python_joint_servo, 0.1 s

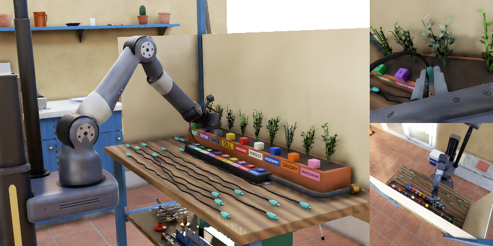R joints -11 50 83 137 26 -147, 715 201 124, 80 46 -39, 50 -87 0, 12. Torso joints 492. Base. Camera -290 -1505 505, 44 88 -19, 89 -45 -4
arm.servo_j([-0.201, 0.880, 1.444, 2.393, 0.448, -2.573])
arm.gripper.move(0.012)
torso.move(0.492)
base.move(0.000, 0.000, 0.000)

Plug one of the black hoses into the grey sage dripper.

arm.servo_j([-0.205, 0.903, 1.434, 2.372, 0.421, -2.559])
arm.gripper.move(0.000)
